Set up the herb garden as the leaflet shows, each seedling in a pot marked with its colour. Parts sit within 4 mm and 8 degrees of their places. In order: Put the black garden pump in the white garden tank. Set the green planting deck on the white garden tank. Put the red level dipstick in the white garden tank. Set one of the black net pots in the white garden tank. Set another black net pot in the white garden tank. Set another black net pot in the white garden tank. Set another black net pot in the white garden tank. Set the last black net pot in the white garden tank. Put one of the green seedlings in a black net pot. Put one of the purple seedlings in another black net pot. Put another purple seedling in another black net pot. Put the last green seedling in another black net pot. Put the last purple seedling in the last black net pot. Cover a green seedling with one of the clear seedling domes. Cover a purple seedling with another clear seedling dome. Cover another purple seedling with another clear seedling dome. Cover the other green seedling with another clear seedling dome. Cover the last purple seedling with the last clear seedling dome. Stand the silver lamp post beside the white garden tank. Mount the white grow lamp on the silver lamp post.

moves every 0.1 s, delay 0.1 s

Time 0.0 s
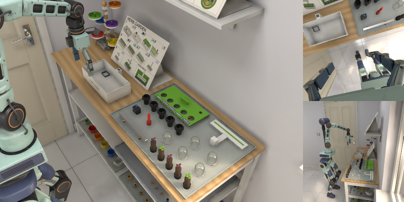C542 R420689521501600500558500418138e372594452

hold
B504500500
B516502502
B531504503
B544505504
B552505505
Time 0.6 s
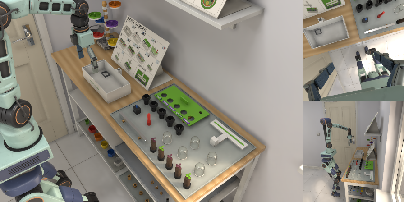C542 R430689532501600500559500419138e381594460

B557506506
B555506505
B550506505
B540504504
B526503503
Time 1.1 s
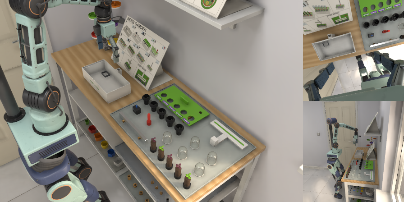C542 R448689550501600500560500420138e402595479

B511501501
hold
hold
hold
hold
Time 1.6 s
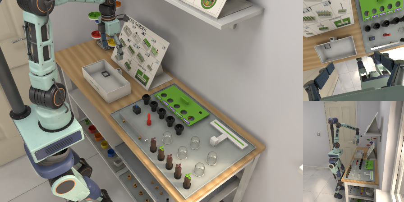C542 R450689552501600500560500420138e404594481

hold
hold
R506507494500500500485
R512515487500500500460
R518526482500500500460
R520535479500500500460
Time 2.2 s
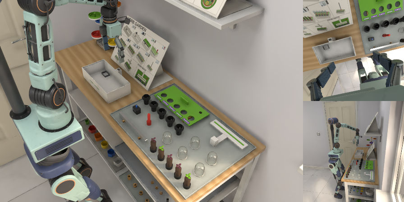C542 R454696547501600500560500420114e405595481

R521541478500501500460
R522542477500501500460
R522542477500500500473
R521542477
R521542477
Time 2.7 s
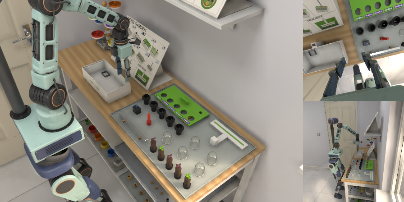C542 R466719535500600500560500420058e413598489

R521541478
R521539478
R520535479
R516527483
R511518488
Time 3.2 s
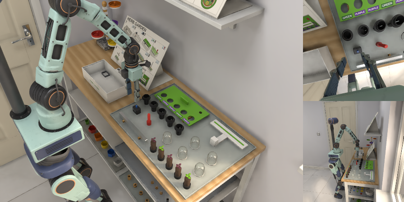C542 R477738524499600500560500420058e426604497

R505508494
hold
R500500500
R500500500500501500500
R500502500
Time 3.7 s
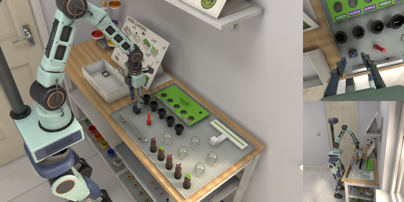C542 R479741522500600500560500420058e428605497

R501510502500500500500
R501520503500499500500
R501524502
R501522501
R500515500
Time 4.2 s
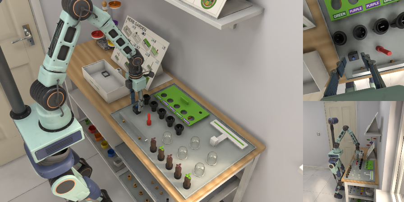C542 R479750523499600500560500420058e434609502

R500509500
hold
hold
R500500500500499500476
hold
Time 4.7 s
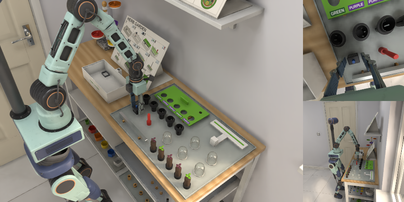C542 R479753523500600500560501420058e435611503

hold
hold
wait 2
R500500500500501500494
hold
hold
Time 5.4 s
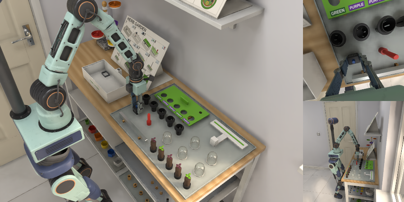C542 R479753523500600500560501420039e435611503

hold
hold
R498488502
R495476507500499499500
R488470519
R481471531
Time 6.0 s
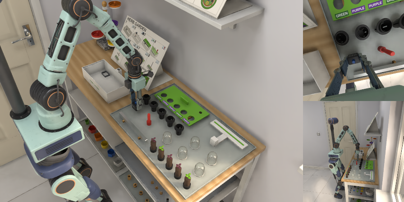C542 R476745527501600501561500421039e428606501

R476474539
R474479542
R473483543
R473485545500500501500
R472487546e484503514
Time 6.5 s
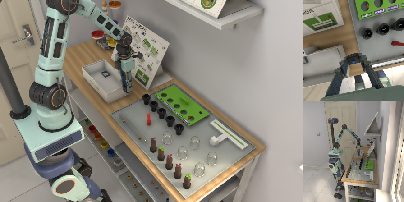C542 R460733552500600500561499420039e417604504

R471489546
R471490546
R472491545
R472493545
R471496546
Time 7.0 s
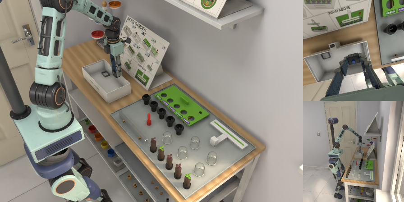C542 R446728575500600499561499420039e410608513

R471498547
R472500546
R472503544
R474506540
R480508531
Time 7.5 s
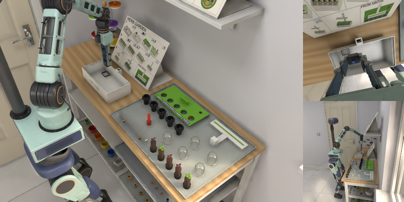C542 R430729599500600499560499420039e405617527

R487508521
R495505509501500500500
hold
R500500500
hold
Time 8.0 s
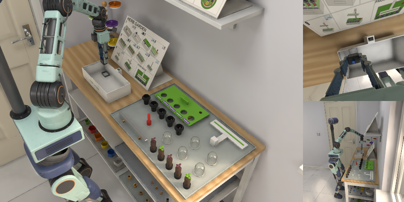C542 R427731605500600500560500420039e404621530

R500501500
R500508499
R500516500
R501524501
R501527500
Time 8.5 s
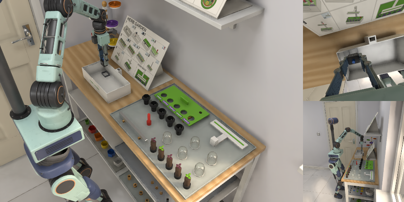C542 R427737605500600500560500420039e404623533

R500523500
R500515500
R500507500500501500500
hold
hold
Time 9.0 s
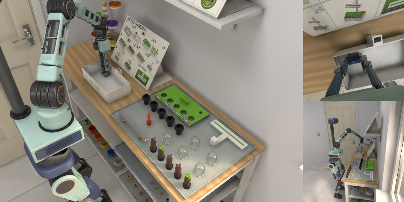C542 R427745605500600500560500420039e405626535

hold
R500505500
R500510500
R500510500
R500507500e496504504
R500506500e496503503
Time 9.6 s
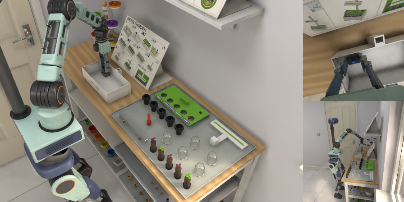C542 R427748605500600500560500420039e404628537

R500507500
R500507500
R500506500
R500506500
R500506500
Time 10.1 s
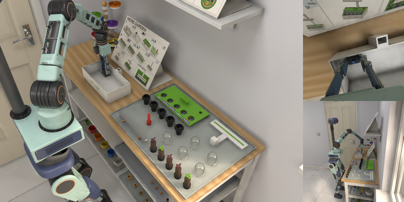C542 R427752605500600500560500420039e404630538

hold
hold
R499502500500500500513
hold
hold
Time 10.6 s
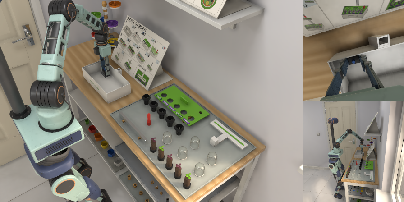C542 R427753605500600500560500420041e405630539

R500500500
hold
hold
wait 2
R500488500
R500474500
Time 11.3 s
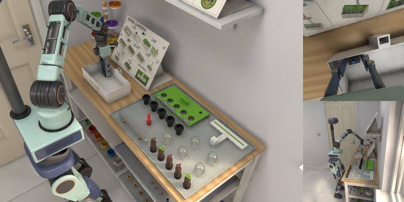C542 R427751605500600500560500420052e404629538

R502461499500502500500
R507456497500504500497
R522464488499510500500
R537478478499515500495
R545488474500517500500
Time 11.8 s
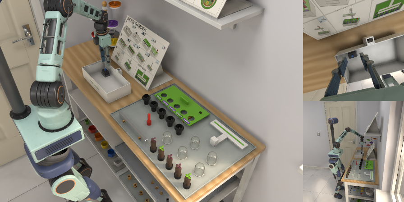C542 R433734601500600500551500414048e406620529

R546492473500518500500
R545494473500518500500
R546495473499518500496
R547496473499518500500
R547498473500518500500
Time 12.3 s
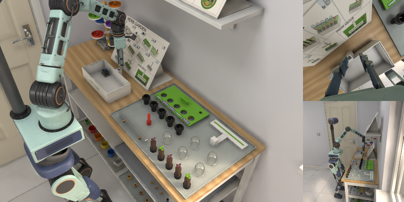C542 R461729585500600500515500401043e415617524

R546499472500517499500
R546499472500517499497
R546499473500518500500
R546500474499518500500
R547501473499518499500
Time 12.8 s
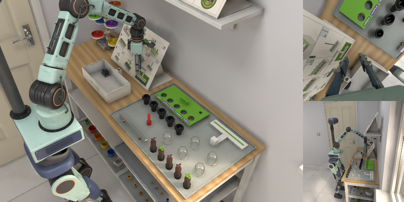C542 R484729572500600500485500401040e426619522

R546502473500517499500e520511500
R546502472500517499500
R546503473500517500500
R546504473500518500500
R546505473500518499500
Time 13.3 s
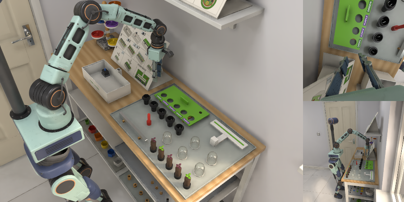C542 R510730557499600500453499412040e440627521

R545506474500517499500
R545508473500517499500
R544510474500517499500
R539510477500515500500
R530510483500512500500
